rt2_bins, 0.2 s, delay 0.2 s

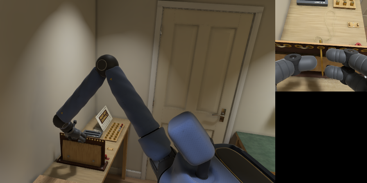R 485 -853 223, -26 -57 -78, -91 41 0, 13, tips 0 -18 158, 15 17 160, -15 17 160. Base. Camera 442 475 1073, -26 -91 -33, -97 25 7

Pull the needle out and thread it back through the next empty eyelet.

0 127 128 128 128 128 128 234 128 128 128 128 128 128 128 128 128 128 128 128
